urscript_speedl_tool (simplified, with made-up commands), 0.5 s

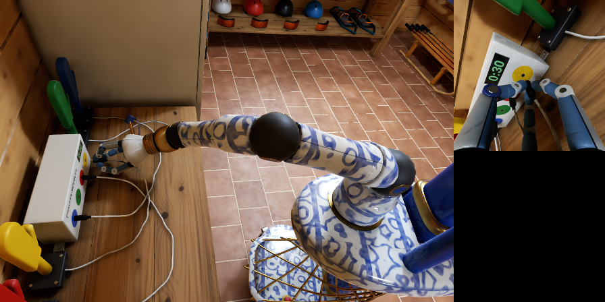R -279 700 495, -91 39 -15, 38 92 6, 9, tips 0 -13 145, 10 6 145, -10 6 145. Base. Camera 1608, 10 77 63, 99 -13 0

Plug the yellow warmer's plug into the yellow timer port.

speedl(in_tool([0.003, -0.002, 0.011, 0.00, -0.01, 0.00]), a=5)
rq_move(236)
set_thumb([0.000, 0.000, 0.000])
set_index([0.000, 0.000, 0.000])
set_middle([0.000, 0.000, 0.000])
set_base([0.000, 0.000, 0.000])
